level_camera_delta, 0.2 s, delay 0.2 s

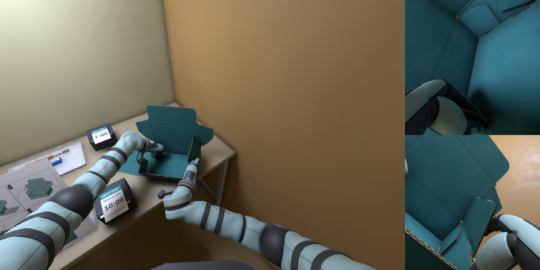R -35 561 370, 14 82 55, 27 -57 78, 81, tips 12 -8 104, 16 86 105, 4 87 105. L -221 627 497, -9 99 6, -79 -4 -61, 0, tips 10 -30 103, 17 -37 103, 4 -44 101. Base. Head -2 40. Camera 1441, 0 69 73, 100 0 0

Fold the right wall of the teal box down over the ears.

R481502529481472498488t500500500i501495501m500501500 L499514497499501500500t507469483i498517489m500501500 B500500500
